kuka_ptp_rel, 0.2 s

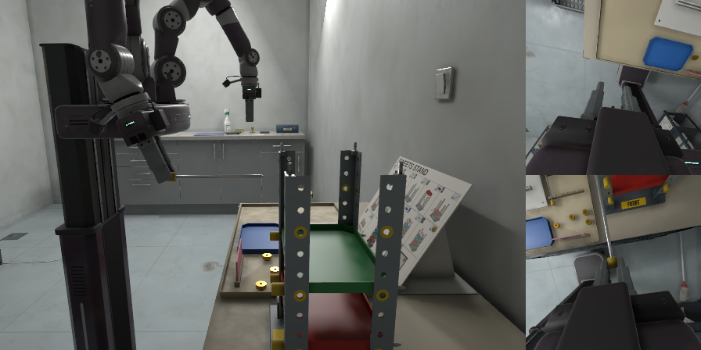R joints 76 16 29 138 -70 -23 -6, 193 -381 313, 38 1 -93, 0 -100 -1, 16. L joints 28 5 28 114 0 33 -27, 329 332 387, 0 0 -100, 1 -100 0, 34. Torso joints 927. Base. Camera 386 -1042 444, -1 98 -20, 100 0 -1

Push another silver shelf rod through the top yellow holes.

R: PTP_REL {A1 2.73, A2 11.02, A3 -14.97, A4 -2.28, A5 -18.00, A6 0.89, A7 16.44}
R: GRIP(0.2)
L: PTP_REL {A1 0.17, A2 -0.02, A3 0.02, A4 0.03, A5 0.08, A6 -0.04, A7 -0.24}
